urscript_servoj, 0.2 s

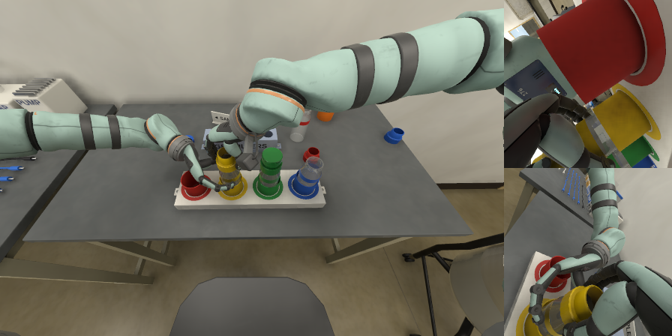R joints 117 47 -85 119 -113 56 -149, 411 59 147, 0 0 -100, 50 86 0, 51, tips 13 8 104, 18 71 105, 4 72 105. L joints 94 65 -100 103 -20 74 -34, 410 58 93, 10 -95 -29, 99 10 0, 57, tips 13 -4 105, 18 -73 105, 3 -74 105. Torso joints 194. Base. Head 0 43. Camera 173 1 443, 59 0 -81, 0 -100 0
servoj([2.0473, 0.8253, -1.4906, 2.0738, -1.9779, 0.9829, -2.5972]) # right
rq_move(94) # right
set_thumb([0.013, 0.008, 0.104]) # right
set_index([0.018, 0.071, 0.105]) # right
set_middle([0.004, 0.072, 0.105]) # right
servoj([1.6480, 1.1391, -1.7451, 1.8053, -0.3497, 1.2873, -0.5976]) # left
rq_move(74) # left
set_thumb([0.013, -0.004, 0.105]) # left
set_index([0.018, -0.073, 0.105]) # left
set_middle([0.003, -0.074, 0.105]) # left
set_torso([0.194])
set_base([0.000, 0.000, 0.0000])
set_head([0.0000, 0.7511])

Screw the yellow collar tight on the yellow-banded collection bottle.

rq_move(123) # right
set_thumb([0.013, 0.013, 0.104]) # right
set_index([0.018, 0.066, 0.105]) # right
set_middle([0.004, 0.067, 0.105]) # right
servoj([1.6483, 1.1398, -1.7447, 1.8066, -0.3490, 1.2862, -0.5964]) # left
rq_move(102) # left
set_thumb([0.013, -0.007, 0.105]) # left
set_index([0.018, -0.067, 0.105]) # left
set_middle([0.003, -0.069, 0.105]) # left
set_base([0.000, 0.000, 0.0002])
